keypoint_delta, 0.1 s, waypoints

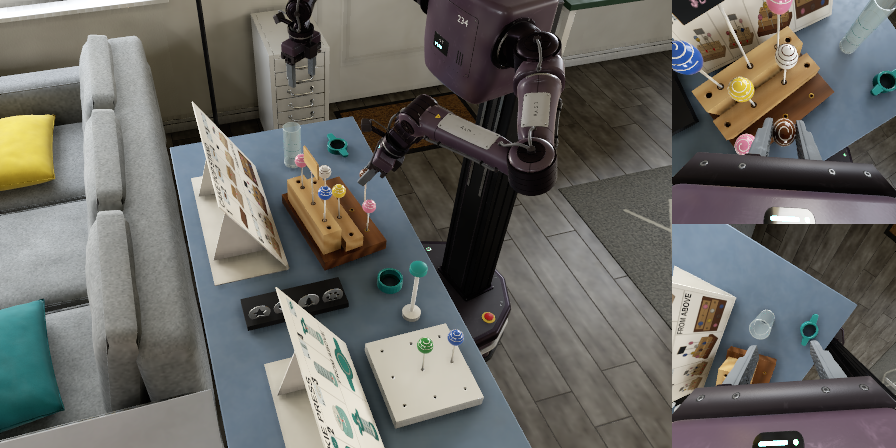R -80 985 1538, 0 100 0, 64 0 77, 70. L 91 1085 1236, -47 87 14, 29 0 96, 29. Base. Camera 1257, 1 71 70, 100 -2 0

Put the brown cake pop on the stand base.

R500499500502501499503501498 L481503510500500498501500507 B500500500
